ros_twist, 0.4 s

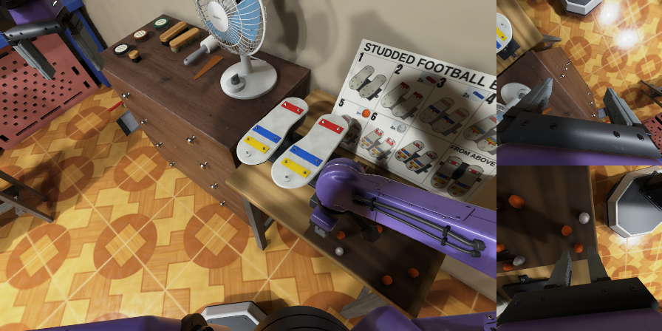R 324 -373 58, 0 0 -100, -69 72 0, 31. L 588 100 417, 0 0 -100, 0 100 0, 94. Base. Camera 111 -238 681, 56 5 -83, -10 -99 -13

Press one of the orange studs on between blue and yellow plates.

right_twist: {linear: {x: 0.004, y: 0.000, z: -0.067}, angular: {x: 0.00, y: 0.00, z: 0.00}}
right_gripper: {position: 0.031}
left_twist: {linear: {x: 0.000, y: 0.000, z: 0.000}, angular: {x: 0.00, y: 0.00, z: 0.00}}
left_gripper: {position: 0.094}
cmd_vel: {linear: {x: 0.000, y: 0.000}, angular: {z: 0.000}}
